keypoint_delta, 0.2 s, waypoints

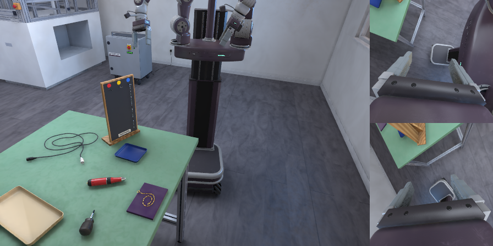R -232 320 1352, 2 90 -44, -80 28 53, 94. L 208 272 1269, -43 90 4, 11 1 99, 94. Base. Camera 693, 2 53 85, 100 -4 0

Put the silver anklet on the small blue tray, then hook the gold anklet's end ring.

R501500499500500501500499501 L501499500500501500500501500 B506512481
